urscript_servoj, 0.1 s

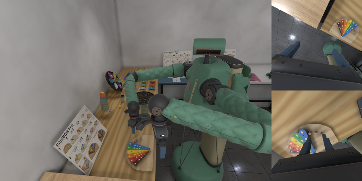R joints 86 9 -90 100 -95 90 -53, 646 215 114, 0 0 -100, -59 -81 0, 38. L joints 9 100 10 112 106 -103 24, 556 615 382, 0 0 -100, 0 -100 0, 110. Torso joints 601. Base. Camera 667 1115 934, -5 -88 -47, -99 9 -7
servoj([1.4989, 0.1589, -1.5723, 1.7480, -1.6547, 1.5631, -0.9174]) # right
rq_move(167) # right
servoj([0.1591, 1.7390, 0.1691, 1.9621, 1.8493, -1.8015, 0.4242]) # left
rq_move(0) # left
set_torso([0.601])
set_base([0.000, 0.000, 0.0000])

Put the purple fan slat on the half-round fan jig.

servoj([1.5177, 0.2731, -1.5476, 1.8410, -1.6285, 1.5876, -0.7722]) # right
servoj([0.1607, 1.7373, 0.1676, 1.9609, 1.8477, -1.8029, 0.4227]) # left
set_base([0.000, 0.000, 0.0004])
